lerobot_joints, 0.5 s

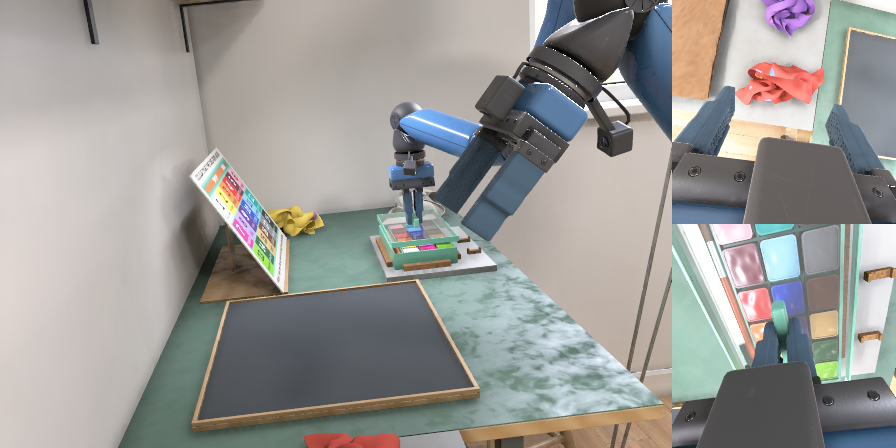R joints 70 18 85 0 -103 32, 239 -653 91, 0 0 -100, -98 21 0, 11. L joints -12 3 139 0 -103 0, 495 131 313, 63 -13 -77, -20 -98 0, 94. Torso joints 720. Camera 750 650 457, -24 -94 -25, -96 27 -10
{"right_j1.pos": 70.1, "right_j2.pos": 17.9, "right_j3.pos": 84.8, "right_j4.pos": 0.1, "right_j5.pos": -102.5, "right_j6.pos": 32.0, "right_grip.pos": 12, "left_j1.pos": -11.5, "left_j2.pos": 3.2, "left_j3.pos": 139.3, "left_j4.pos": 0.0, "left_j5.pos": -102.6, "left_j6.pos": 0.0, "left_grip.pos": 100, "t1.pos": 720.4}

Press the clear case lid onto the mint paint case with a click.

{"right_j1.pos": 69.9, "right_j2.pos": 17.5, "right_j3.pos": 81.8, "right_j4.pos": 0.1, "right_j5.pos": -99.2, "right_j6.pos": 32.2, "right_grip.pos": 0, "left_j1.pos": -11.5, "left_j2.pos": 3.2, "left_j3.pos": 139.4, "left_j4.pos": 0.0, "left_j5.pos": -102.6, "left_j6.pos": 0.0, "left_grip.pos": 100, "t1.pos": 720.5}
